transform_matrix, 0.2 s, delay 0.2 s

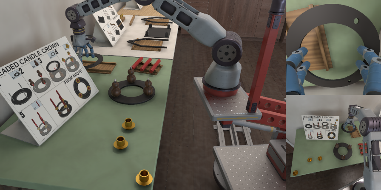R 971 -256 86, -4 -3 -100, 37 93 -4, 109, tips 18 -64 148, 18 61 148, -18 61 149, -18 -64 149. Base. Camera 722 1045 644, -4 -85 -52, -100 5 0
matrix: -0.929 0.367 -0.041 0.971 0.368 0.929 -0.027 -0.256 0.028 -0.040 -0.999 0.086; gripper: 0.109; thumb: 0.018 -0.064 0.148; index: 0.018 0.061 0.148; middle: -0.018 0.061 0.149; ring: -0.018 -0.064 0.149
base: 0.000 0.000 0.000

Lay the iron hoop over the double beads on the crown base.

matrix: -0.876 0.481 -0.034 0.951 0.481 0.876 -0.024 -0.242 0.018 -0.037 -0.999 0.104; gripper: 0.126; thumb: 0.018 -0.084 0.141; index: 0.018 0.083 0.141; middle: -0.018 0.082 0.142; ring: -0.018 -0.082 0.142
